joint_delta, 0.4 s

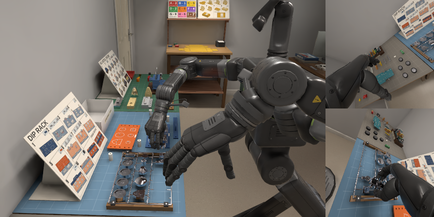R joints 81 44 -94 113 77 -45 3, 413 -58 95, 0 1 -100, 38 93 1, 31, tips 14 23 124, 24 69 125, 7 69 126, -10 43 56, -22 42 51. L joints 64 113 -35 116 106 -74 12, 305 473 370, 0 0 -100, -100 0 0, 96, tips 15 12 123, 21 -106 124, 4 -106 125, -13 -107 122, -28 -104 102. Torso joints 301. Base. Camera 365 869 687, 3 -91 -42, -100 -3 0

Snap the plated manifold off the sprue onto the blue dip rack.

R521618517565430469660485t502511498i499495499m499494498r499500501l500500500 L500500499500500500499500 B500500500
